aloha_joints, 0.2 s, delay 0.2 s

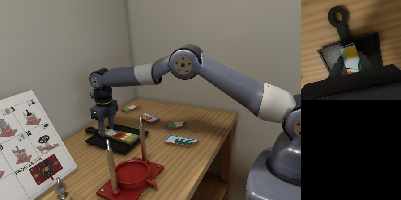R joints -12 69 27 -1 80 9, 721 141 33, 6 0 -100, 5 -100 0, 43. Torso joints 471. Base. Camera 56 717 476, 56 -75 -35, -82 -57 -8
[-0.213, 1.207, 0.474, -0.013, 1.398, 0.161, 0.39, 0.471, 0.000, 0.000, 0.000]

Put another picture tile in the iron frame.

[-0.214, 1.207, 0.475, -0.014, 1.398, 0.161, 0.53, 0.471, 0.000, 0.000, 0.000]
